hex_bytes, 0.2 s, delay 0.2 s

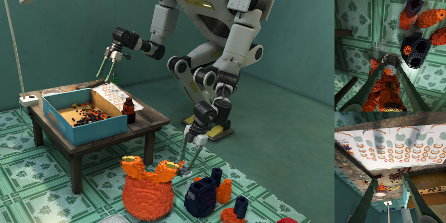R -291 626 1652, -33 91 -27, 64 0 -77, 76. L 150 791 1156, -21 98 1, 62 14 -77, 34. Camera 1017, 4 43 90, 100 -9 0

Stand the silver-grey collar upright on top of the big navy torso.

8007FE80080080080163189D974734800800801C07
